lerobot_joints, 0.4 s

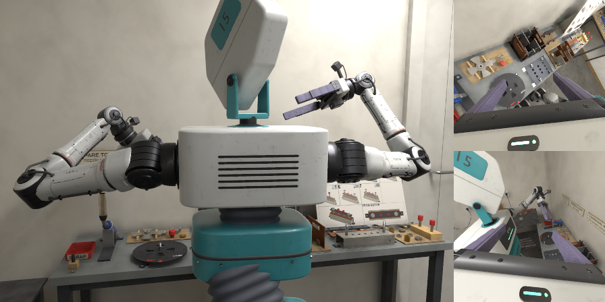R joints 70 62 -17 103 -30 90 -8, 311 -184 500, -13 94 -31, 93 1 -36, 128. L joints 45 68 -14 118 -71 92 29, 402 240 267, 21 -58 -79, -34 -80 50, 128. Torso joints 361. Base. Camera -735 133 485, 99 -10 -11, -10 -99 0
{"right_j1.pos": 70.2, "right_j2.pos": 62.3, "right_j3.pos": -17.3, "right_j4.pos": 103.4, "right_j5.pos": -30.3, "right_j6.pos": 89.7, "right_j7.pos": -7.5, "right_grip.pos": 100, "left_j1.pos": 44.9, "left_j2.pos": 68.4, "left_j3.pos": -14.0, "left_j4.pos": 117.9, "left_j5.pos": -70.7, "left_j6.pos": 91.9, "left_j7.pos": 29.5, "left_grip.pos": 100, "t1.pos": 361.0, "forward.pos": 0.0, "left.pos": 0.0, "turn_left.pos": 0.0}

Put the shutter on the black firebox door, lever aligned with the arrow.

{"right_j1.pos": 69.9, "right_j2.pos": 62.4, "right_j3.pos": -17.2, "right_j4.pos": 103.6, "right_j5.pos": -30.2, "right_j6.pos": 89.6, "right_j7.pos": -7.7, "right_grip.pos": 100, "left_j1.pos": 60.5, "left_j2.pos": 66.7, "left_j3.pos": -35.2, "left_j4.pos": 123.2, "left_j5.pos": -78.9, "left_j6.pos": 92.1, "left_j7.pos": 44.2, "left_grip.pos": 100, "t1.pos": 362.3, "forward.pos": -0.2, "left.pos": 0.0, "turn_left.pos": 0.0}
